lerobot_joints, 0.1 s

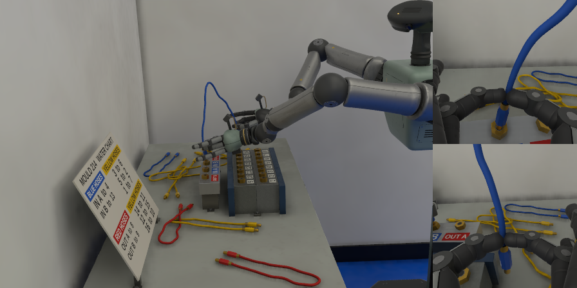R joints 117 47 -139 122 6 -61 -155, 686 -196 188, 98 6 -21, 6 -100 1, 0, tips 0 -10 130, 23 77 145, 0 7 131, -23 77 145. L joints 106 11 -128 85 -14 -50 -130, 811 -8 169, 96 -17 -21, -17 -99 0, 0, tips 0 11 129, 23 -78 146, 0 -6 132, -23 -78 145. Torso joints 621. Base. Camera 713 1766 726, 3 -95 -30, -100 -1 -5
{"right_j1.pos": 116.6, "right_j2.pos": 47.0, "right_j3.pos": -138.7, "right_j4.pos": 121.9, "right_j5.pos": 5.6, "right_j6.pos": -61.3, "right_j7.pos": -155.4, "right_grip.pos": 0, "right_thumb_x.pos": 0.0, "right_thumb_y.pos": -10.3, "right_thumb_z.pos": 130.1, "right_index_x.pos": 23.0, "right_index_y.pos": 77.0, "right_index_z.pos": 145.2, "right_middle_x.pos": 0.0, "right_middle_y.pos": 6.6, "right_middle_z.pos": 131.1, "right_ring_x.pos": -23.0, "right_ring_y.pos": 77.4, "right_ring_z.pos": 145.1, "left_j1.pos": 106.0, "left_j2.pos": 11.3, "left_j3.pos": -128.1, "left_j4.pos": 84.7, "left_j5.pos": -14.3, "left_j6.pos": -50.0, "left_j7.pos": -130.4, "left_grip.pos": 0, "left_thumb_x.pos": 0.0, "left_thumb_y.pos": 10.8, "left_thumb_z.pos": 129.4, "left_index_x.pos": 23.0, "left_index_y.pos": -77.7, "left_index_z.pos": 145.5, "left_middle_x.pos": 0.0, "left_middle_y.pos": -5.9, "left_middle_z.pos": 131.9, "left_ring_x.pos": -23.0, "left_ring_y.pos": -77.5, "left_ring_z.pos": 145.3, "t1.pos": 620.7, "forward.pos": 0.0, "left.pos": 0.0, "turn_left.pos": 0.0}

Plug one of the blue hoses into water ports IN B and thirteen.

{"right_j1.pos": 116.6, "right_j2.pos": 47.0, "right_j3.pos": -138.6, "right_j4.pos": 121.9, "right_j5.pos": 5.6, "right_j6.pos": -61.3, "right_j7.pos": -155.3, "right_grip.pos": 0, "right_thumb_x.pos": 0.0, "right_thumb_y.pos": 0.6, "right_thumb_z.pos": 122.4, "right_index_x.pos": 23.0, "right_index_y.pos": 76.8, "right_index_z.pos": 145.2, "right_middle_x.pos": 0.0, "right_middle_y.pos": -8.7, "right_middle_z.pos": 121.7, "right_ring_x.pos": -23.0, "right_ring_y.pos": 76.5, "right_ring_z.pos": 145.1, "left_j1.pos": 105.0, "left_j2.pos": 11.2, "left_j3.pos": -128.2, "left_j4.pos": 83.7, "left_j5.pos": -13.0, "left_j6.pos": -49.8, "left_j7.pos": -131.5, "left_grip.pos": 0, "left_thumb_x.pos": 0.0, "left_thumb_y.pos": 1.0, "left_thumb_z.pos": 123.0, "left_index_x.pos": 23.0, "left_index_y.pos": -77.6, "left_index_z.pos": 145.6, "left_middle_x.pos": 0.0, "left_middle_y.pos": 9.3, "left_middle_z.pos": 121.4, "left_ring_x.pos": -23.0, "left_ring_y.pos": -76.7, "left_ring_z.pos": 145.4, "t1.pos": 620.7, "forward.pos": -0.1, "left.pos": 0.1, "turn_left.pos": 0.0}
